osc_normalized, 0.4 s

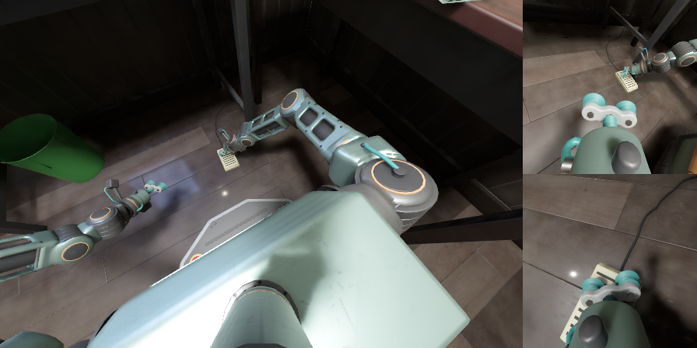R 639 -106 37, 51 34 -79, 55 -84 0, 40. L 487 186 246, 56 -63 -54, -69 -72 12, 40. Camera 101 -30 850, 35 -21 -91, -51 -86 0

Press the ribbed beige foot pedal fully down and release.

[0.001, 0.003, -0.020, 0.000, 0.000, 0.000, -1.00, 0.000, 0.000, 0.000, 0.000, 0.000, 0.000, -1.00]
